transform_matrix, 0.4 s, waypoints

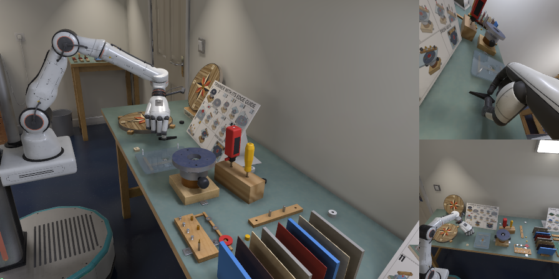R 562 -235 856, -3 -8 -100, -37 -93 9, 0, tips 24 50 155, 26 80 157, 9 62 98, -14 58 87, -31 57 79. Base. Camera 141 -1448 1434, 44 80 -41, 89 -46 4
matrix: 0.930 -0.367 -0.031 0.562 -0.368 -0.926 -0.081 -0.235 0.001 0.087 -0.996 0.856; gripper: 0.000; thumb: 0.024 0.050 0.155; index: 0.026 0.080 0.157; middle: 0.009 0.062 0.098; ring: -0.014 0.058 0.087; little: -0.031 0.057 0.079
base: 0.000 0.000 0.000

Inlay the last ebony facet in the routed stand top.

matrix: 0.650 -0.757 -0.070 0.559 -0.760 -0.647 -0.058 -0.146 -0.001 0.091 -0.996 0.870; thumb: 0.025 0.053 0.154; index: 0.027 0.077 0.156; ring: -0.014 0.058 0.086; little: -0.030 0.057 0.079
